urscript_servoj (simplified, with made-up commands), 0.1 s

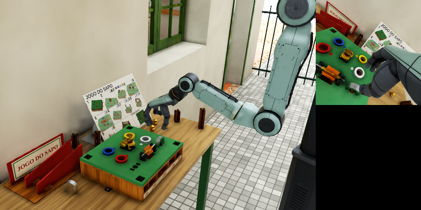R joints -19 -4 113 -1 -70 1, 523 170 198, 4 1 -100, 95 31 4, 52, tips 19 20 148, 31 91 150, 8 92 150, -14 48 80. Torso joints 835. Base. Camera -365 998 857, 66 -62 -42, -67 -74 4
servoj([-0.3272, -0.0639, 1.9703, -0.0097, -1.2238, 0.0090])
rq_move(140)
set_thumb([0.019, 0.020, 0.148])
set_index([0.031, 0.091, 0.150])
set_middle([0.008, 0.092, 0.150])
set_ring([-0.014, 0.048, 0.080])
set_torso([0.835])
set_base([0.000, 0.000, 0.0000])

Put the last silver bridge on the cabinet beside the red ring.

servoj([-0.3272, -0.0608, 1.9663, -0.0096, -1.2254, 0.0088])
set_thumb([0.020, 0.021, 0.148])
set_middle([0.008, 0.091, 0.150])
set_ring([-0.014, 0.048, 0.079])
set_base([0.037, 0.001, 0.0338])
